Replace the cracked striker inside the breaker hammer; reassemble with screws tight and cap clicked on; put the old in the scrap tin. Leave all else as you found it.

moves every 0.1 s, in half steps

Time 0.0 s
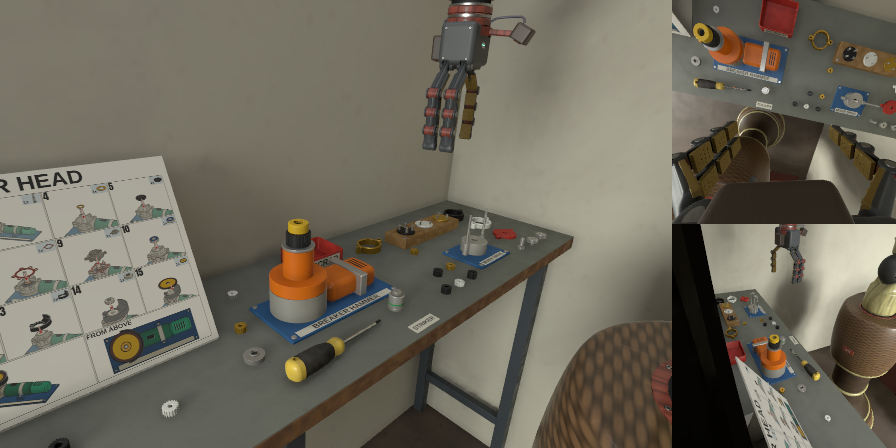C521 R546526421500600500554500584132e579410333

R500496497500500500460
R493500496500496500460
R480506492500488500460
R460512489500476500500
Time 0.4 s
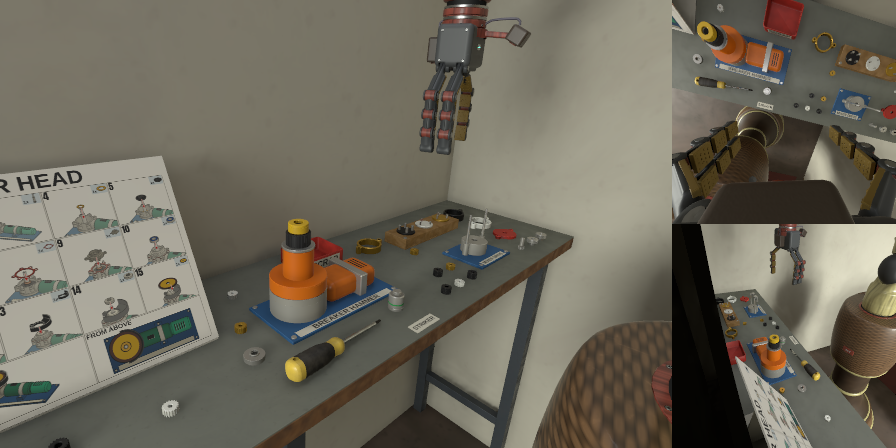C521 R544527420500600500550500587132e579410333

R442514485500466500500
R425518482500456500500
R409522478500446503460
R401524475500440503460
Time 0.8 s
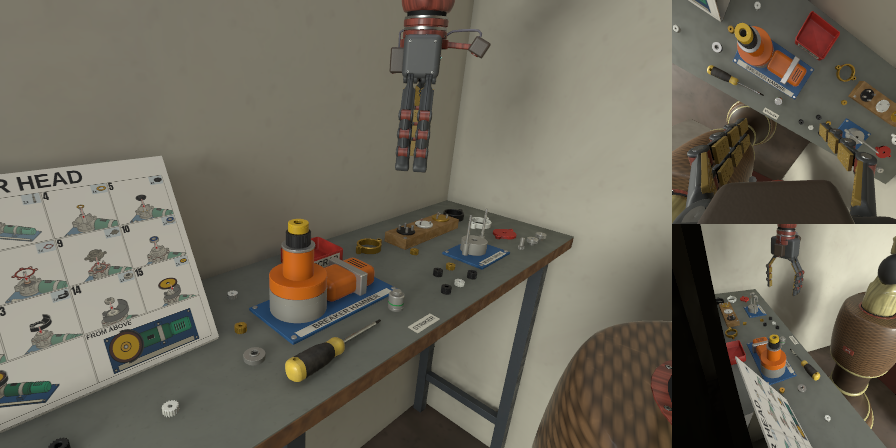C521 R528532417501600500519500598105e574412336

R397524473500438503460
R397524473500438503460
R398526475500438503463
R397526476500438503500
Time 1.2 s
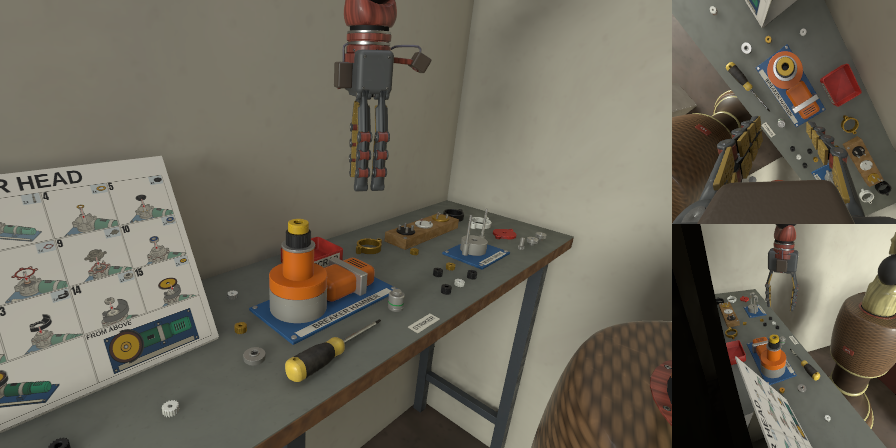C521 R507538412501600500476500597068e564415340

R397526476500438503500
R405524479500442503500
R421524480500450503500
R439522485500462503500
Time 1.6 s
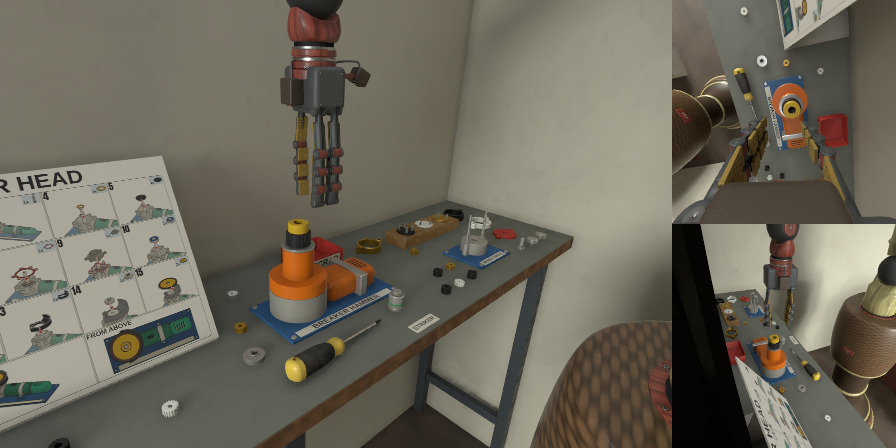C521 R488543408501600500442500581054e553419344

R455520489500472503500
R473516493501482501500
R490512496
R501508499
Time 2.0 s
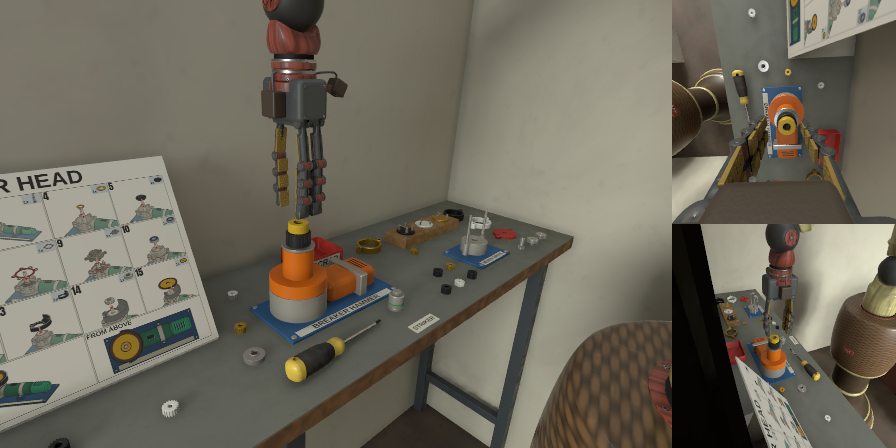C521 R483547407501600501433500574054e549422346

R504504501
R503502500
hold
hold
hold
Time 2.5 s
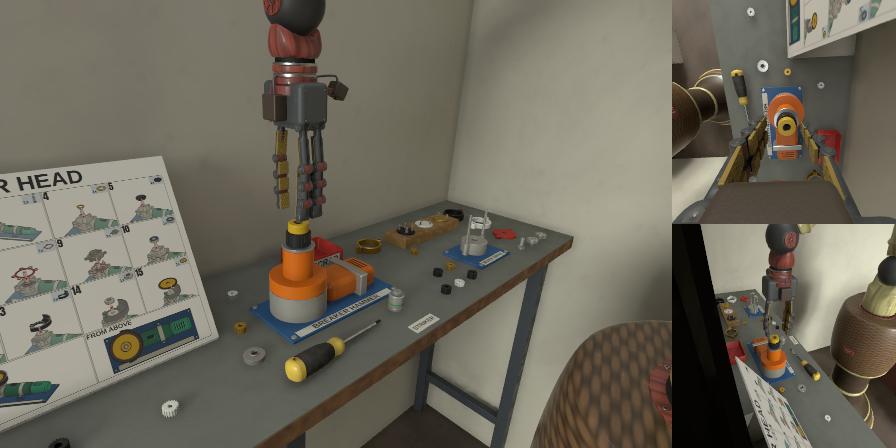C521 R483548407500600501433500575054e548422346

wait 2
R504494499
hold
R504494499
hold
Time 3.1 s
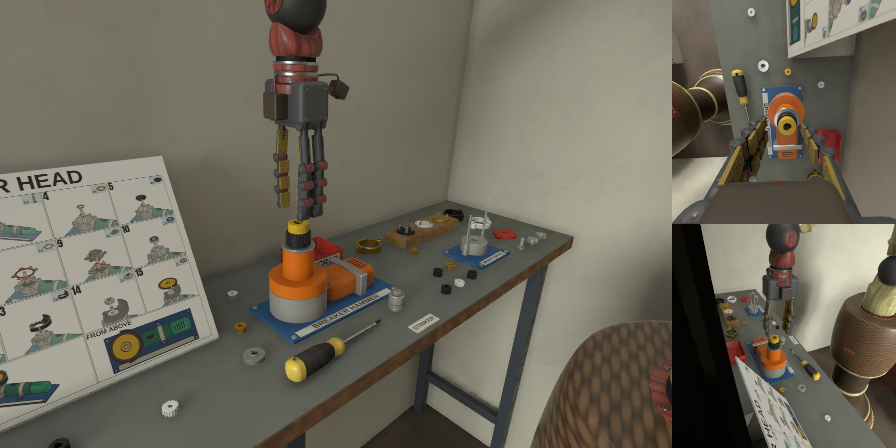C521 R484547407500600501433500575054e549422346

R503496500
hold
R503500500
R506514508
R507530516499500501466
R506536514
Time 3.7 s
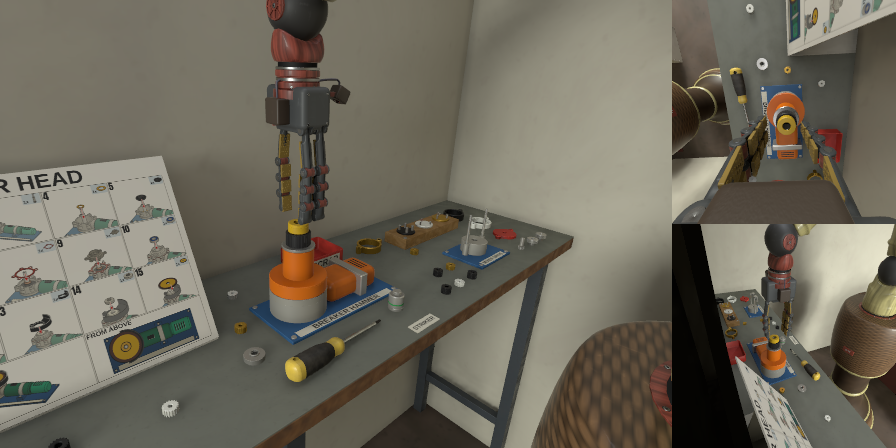C521 R484550408500600500433500575054e548423348

R503528506
R503514500
hold
hold
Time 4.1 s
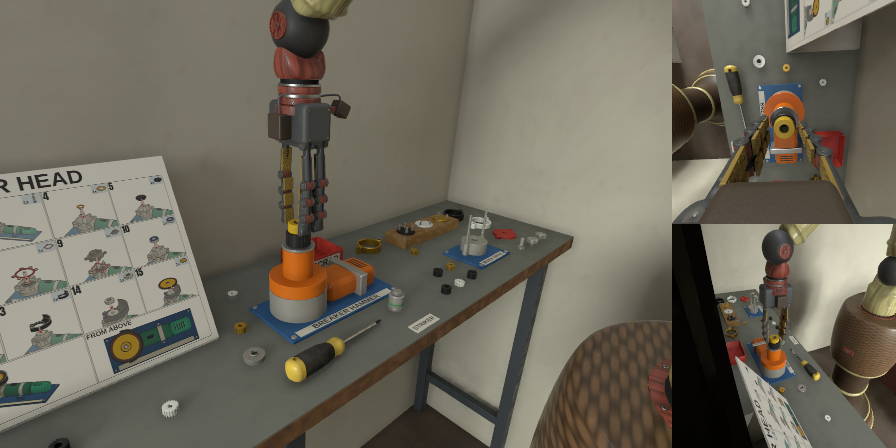C521 R484555409500600500433500575044e547425349

hold
hold
hold
hold
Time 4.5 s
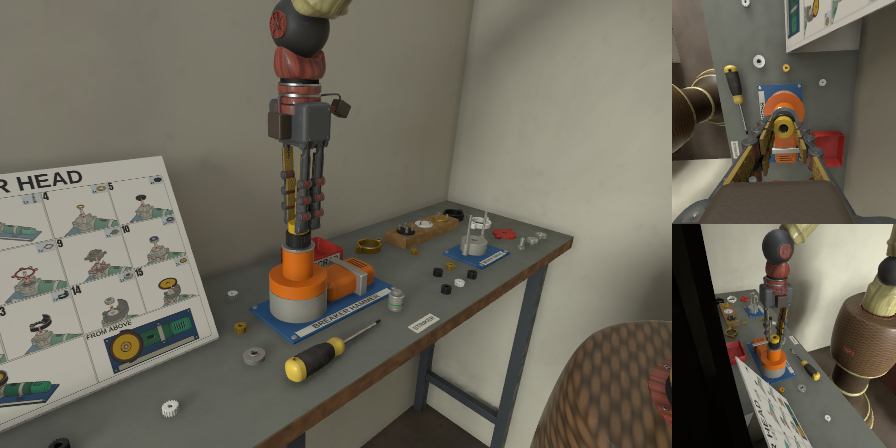C521 R484555410500600500433500575032e547425349

hold
R501488499
R503476500
R504468499
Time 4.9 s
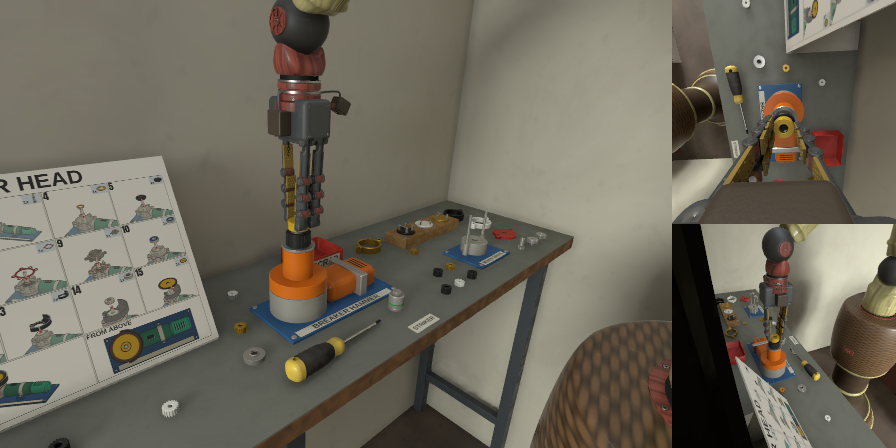C521 R484554410500600500433500575032e547424349

R504468499
R514474494500504500500
R525482491500508500500
R541496484500514500500
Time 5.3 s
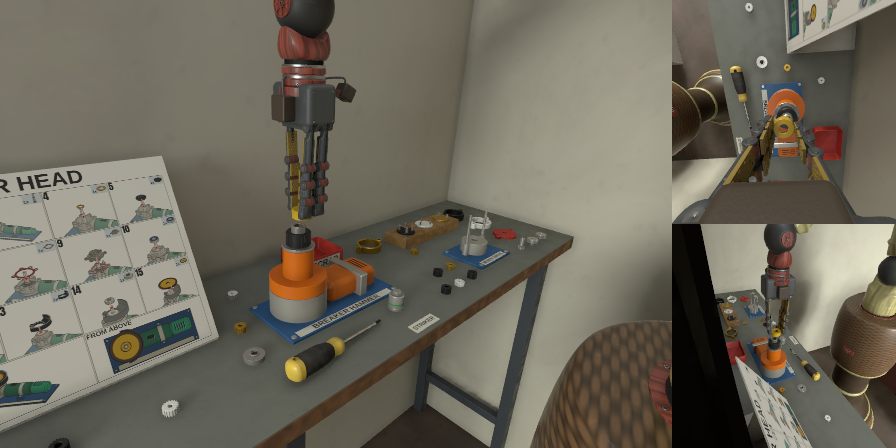C521 R487548409499600500435500576032e550422346

R554508480500518500500
R571526474499524499500
R581540473499528499500
R588556472500530500500
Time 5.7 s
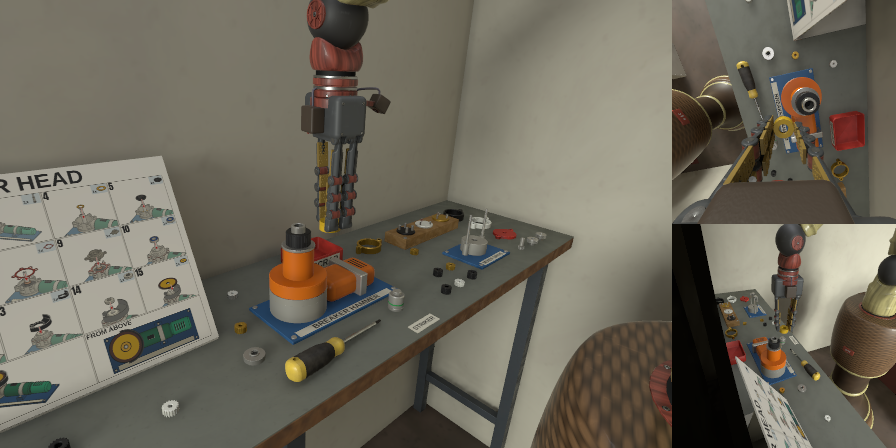C521 R497552405499600500446500584032e556420343

R589564470501530499500
R589572467501530499500
R585576469499528499500
R575578473500526500500
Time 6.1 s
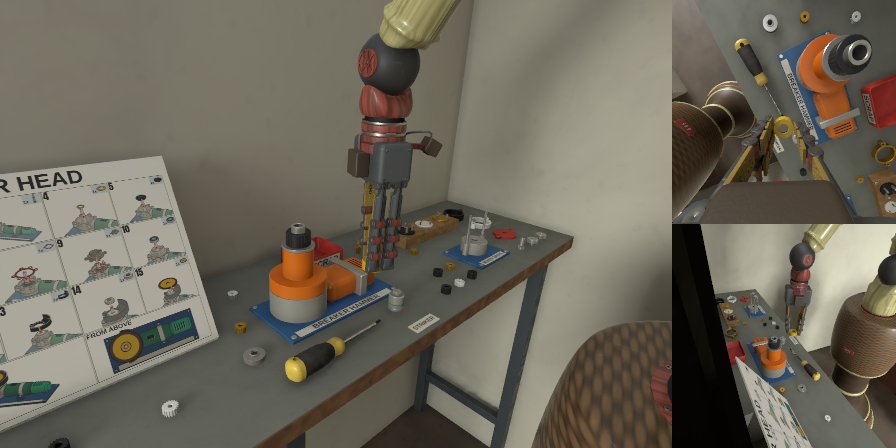C521 R514566399499600500464499593032e561421343

R564578479500522500500
R549574482501516499500
R535570487501512499500
R520562491
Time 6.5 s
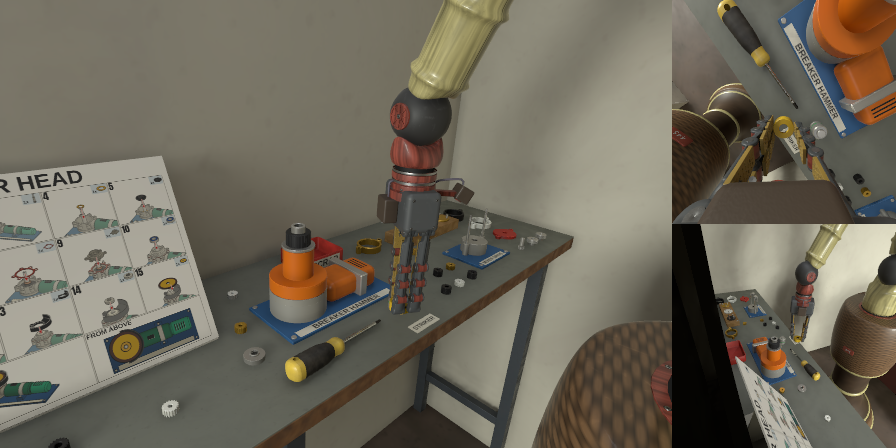C521 R527584395500600500479500598032e560426349

R507552496500502500500
R503536497
R501522499
R501508499
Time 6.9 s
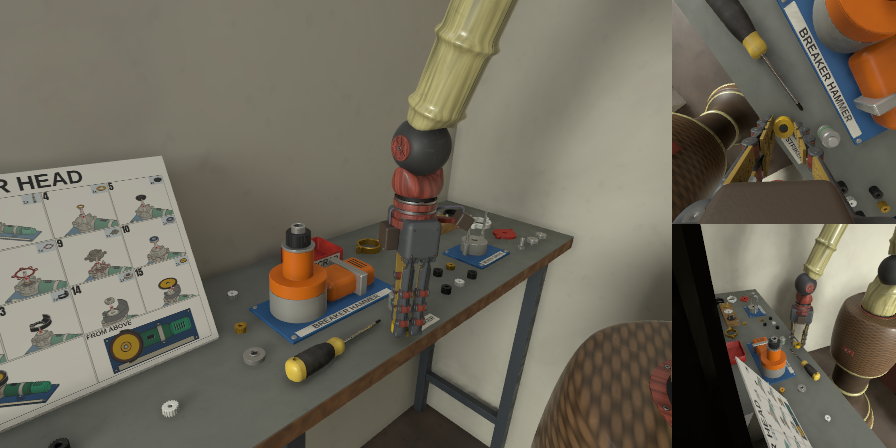C521 R528592394500600500479500598032e556431354

hold
R501498499
hold
hold
R501496499500500500511
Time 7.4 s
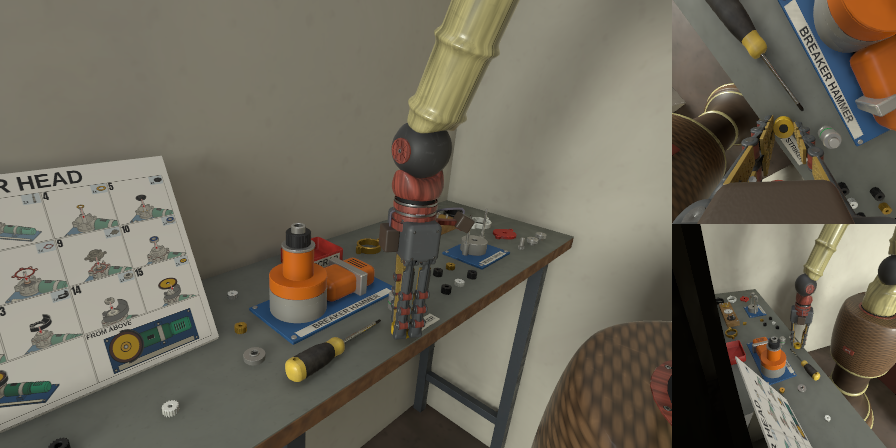C521 R528593394500600500479500598032e556431354

hold
hold
hold
hold
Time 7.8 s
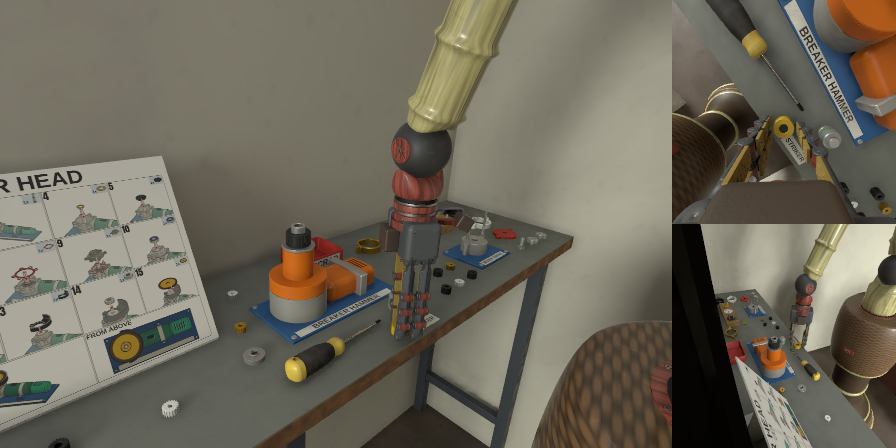C521 R528593394500600500479500598043e556431354

R501494499500500500511
R501484499
R501470499
R500446500
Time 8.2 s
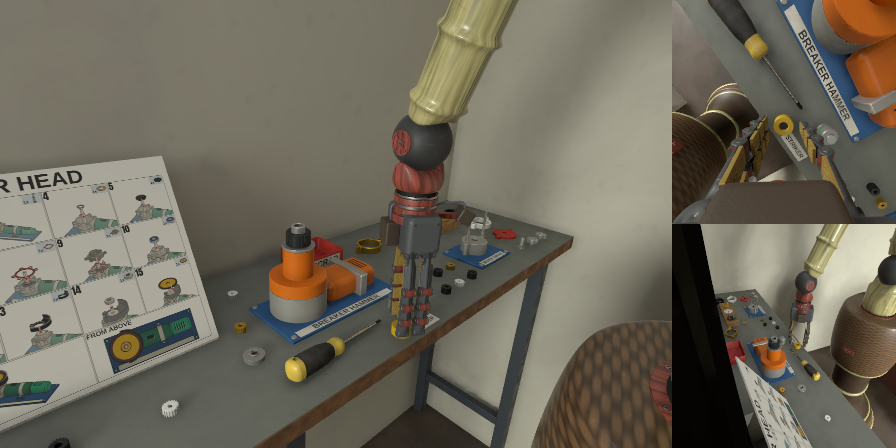C521 R528590394500600500479500598051e557429353

R499422499500500500540
R487402504500496500540
R472394509500490500540
R449394517500482500540
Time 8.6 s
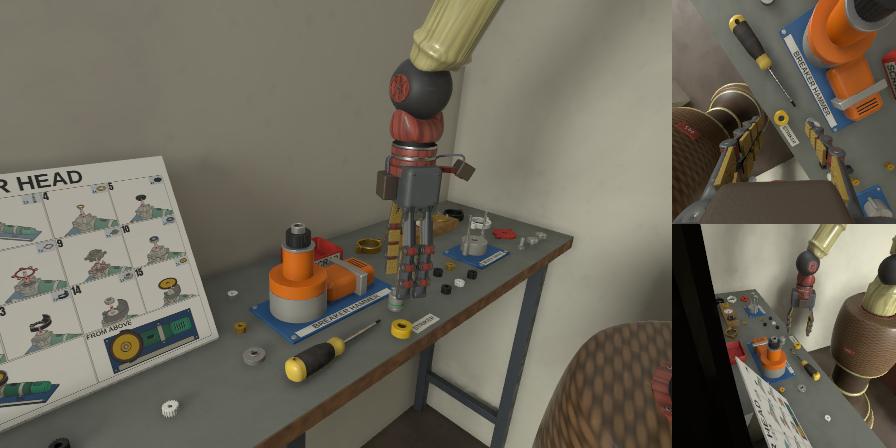C521 R524570396499600500475499597074e563421343

R432402523500476500540
R414420530500470500539
R401440534500466500500
R394452536500462500500
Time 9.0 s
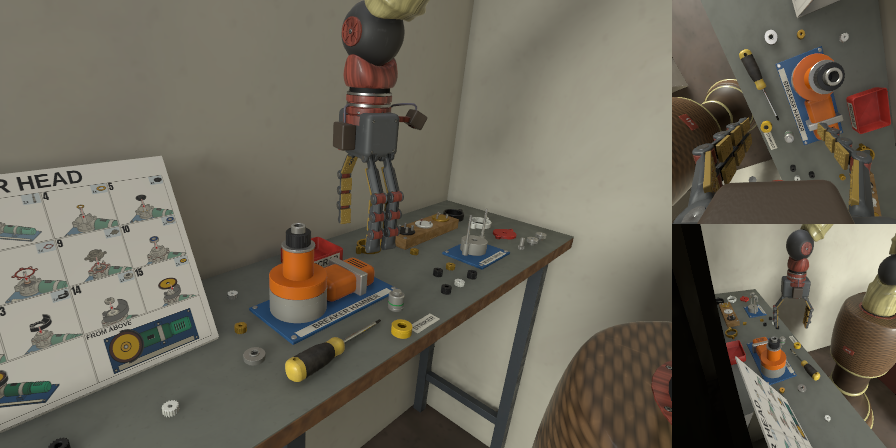C521 R506556402500600501455500589109e561418341

R394456536499462501500
R407460531499468501500
R424472526500474503500
R445494518501480501500
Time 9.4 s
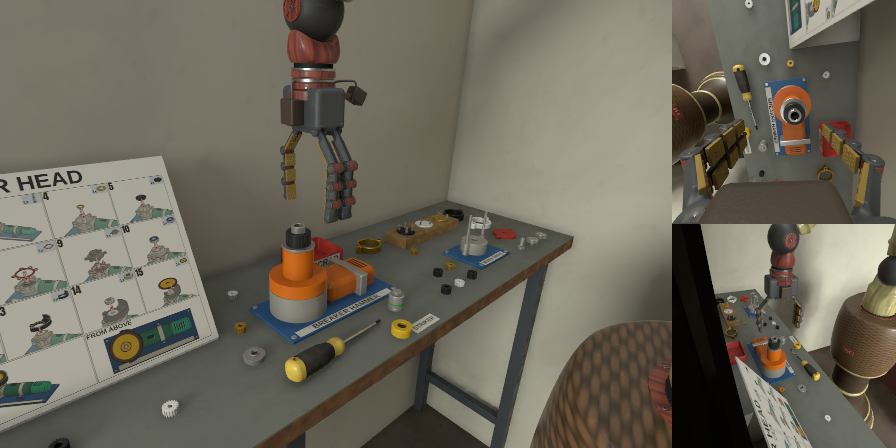C521 R488549408500600500437500578117e551421346

R462518513501486501500
R480554506501492501500
R493580501
R504600499
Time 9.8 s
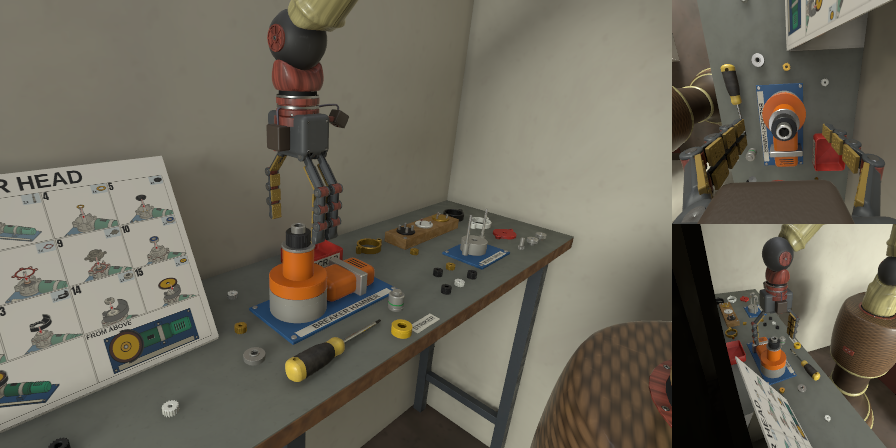C521 R484561409500600500433500574117e545427351

R504602499
R504592499
R501574499499500501468
R501548499
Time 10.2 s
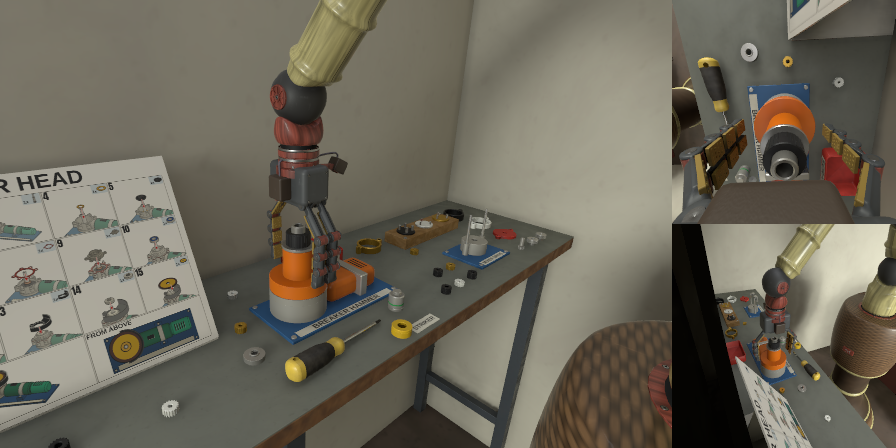C521 R484578409500600500433500574117e539435357

R503528500501500501500
R504512499
hold
hold
